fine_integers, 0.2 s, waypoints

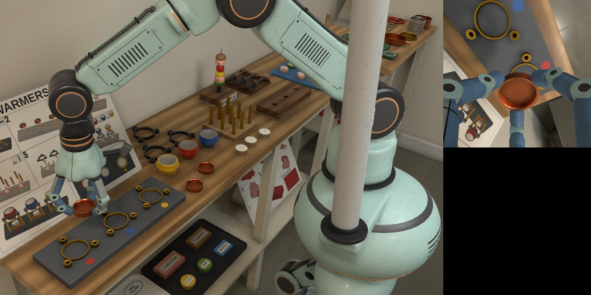R 365 458 124, -1 0 -100, -51 86 1, 41, tips 0 -24 146, 23 13 146, -30 17 146. Base. Camera -229 873 737, 45 -70 -55, -81 -58 6
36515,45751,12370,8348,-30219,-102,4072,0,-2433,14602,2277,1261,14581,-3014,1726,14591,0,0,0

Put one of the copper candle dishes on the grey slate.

36656,47925,9931,8154,-30268,-100,2576,0,-1496,14240,1068,613,14069,-1797,1064,14232,-6,-11,2
